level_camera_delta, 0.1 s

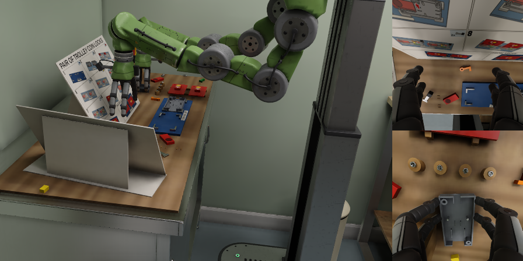R -197 594 1769, 0 100 0, 2 0 -100, 62, tips 18 -39 146, 18 39 146, -18 39 146, -18 -40 146. L -207 506 1308, 0 100 0, 11 0 99, 126, tips 18 74 147, 18 -74 147, -18 -74 147, -18 74 147. Base. Camera 621, 3 41 91, 100 -6 0

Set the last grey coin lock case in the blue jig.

R500497500500500500485t500518496i500473494m500473494r500527494 L500500500 B500500500
